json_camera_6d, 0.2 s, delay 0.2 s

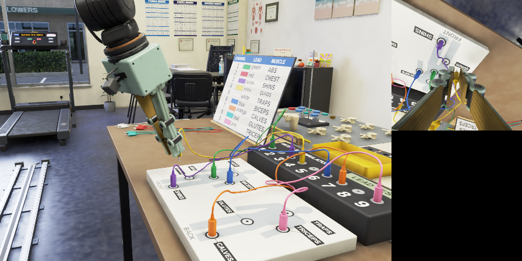R -55 35 779, 33 81 48, -64 -18 74, 12. Base. Camera 1117, 0 -97 -25
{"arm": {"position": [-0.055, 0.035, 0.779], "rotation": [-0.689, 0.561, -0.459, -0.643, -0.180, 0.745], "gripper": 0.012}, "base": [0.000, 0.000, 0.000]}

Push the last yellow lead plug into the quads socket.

{"arm": {"position": [-0.047, 0.065, 0.779], "rotation": [-0.690, 0.560, -0.459, -0.645, -0.189, 0.740], "gripper": 0.000}, "base": [0.000, 0.000, 0.000]}
